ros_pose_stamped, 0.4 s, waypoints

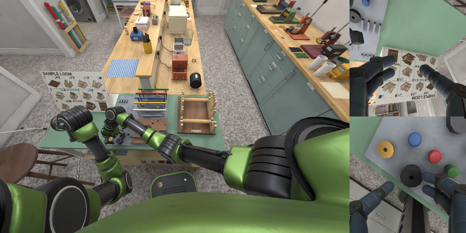R 427 314 52, -6 9 -99, 54 -84 -10, 43, tips 0 -30 145, 12 30 146, -12 30 146. L 465 426 255, 51 27 -82, -19 96 19, 38, tips 0 28 146, 12 -27 147, -12 -28 147. Base. Camera 101 -9 779, 51 -9 -85, -17 -99 0
right_pose: {position: {x: 0.4268, y: 0.3143, z: 0.0524}, orientation: {x: -0.958, y: -0.282, z: 0.016, w: 0.050}}
right_gripper: {position: 0.0432}
right_thumb: {thumb_x: 0.0000, thumb_y: -0.0305, thumb_z: 0.1452}
right_index: {index_x: 0.0115, index_y: 0.0298, index_z: 0.1464}
right_middle: {middle_x: -0.0115, middle_y: 0.0298, middle_z: 0.1464}
left_pose: {position: {x: 0.4650, y: 0.4258, z: 0.2551}, orientation: {x: -0.067, y: 0.951, z: 0.122, w: 0.275}}
left_gripper: {position: 0.0379}
left_thumb: {thumb_x: 0.0000, thumb_y: 0.0276, thumb_z: 0.1459}
left_index: {index_x: 0.0115, index_y: -0.0271, index_z: 0.1470}
left_middle: {middle_x: -0.0115, middle_y: -0.0277, middle_z: 0.1470}
base: {forward: 0.0000, left: 0.0000, turn_left: 0.000}

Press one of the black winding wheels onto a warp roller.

right_pose: {position: {x: 0.4273, y: 0.3124, z: 0.0515}, orientation: {x: -0.958, y: -0.282, z: 0.016, w: 0.050}}
right_gripper: {position: 0.0429}
right_thumb: {thumb_x: 0.0000, thumb_y: -0.0307, thumb_z: 0.1453}
right_index: {index_x: 0.0115, index_y: 0.0313, index_z: 0.1466}
right_middle: {middle_x: -0.0115, middle_y: 0.0312, middle_z: 0.1466}
left_pose: {position: {x: 0.4655, y: 0.4230, z: 0.2550}, orientation: {x: -0.069, y: 0.951, z: 0.121, w: 0.275}}
left_gripper: {position: 0.0369}
left_index: {index_x: 0.0115, index_y: -0.0274, index_z: 0.1471}
left_middle: {middle_x: -0.0115, middle_y: -0.0275, middle_z: 0.1470}
base: {forward: 0.0002, left: -0.0003, turn_left: 0.000}
